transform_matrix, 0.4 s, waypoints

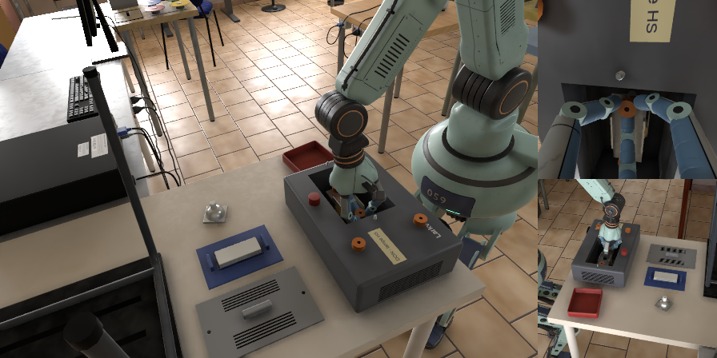R 344 -59 74, -14 15 -98, 64 -74 -21, 19, tips 0 -17 146, 15 9 146, -15 9 146. Base. Camera 825 254 664, -46 -60 -65, -74 67 -9
matrix: 0.758 0.638 -0.135 0.344 0.652 -0.742 0.155 -0.059 -0.002 -0.205 -0.979 0.074; gripper: 0.019; thumb: 0.000 -0.017 0.146; index: 0.015 0.009 0.146; middle: -0.015 0.009 0.146
base: 0.000 0.000 0.000

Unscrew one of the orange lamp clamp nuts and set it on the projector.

matrix: 0.867 0.487 -0.105 0.344 0.499 -0.848 0.178 -0.059 -0.003 -0.206 -0.978 0.077; gripper: 0.026; thumb: 0.000 -0.022 0.147; index: 0.019 0.011 0.146; middle: -0.018 0.011 0.147
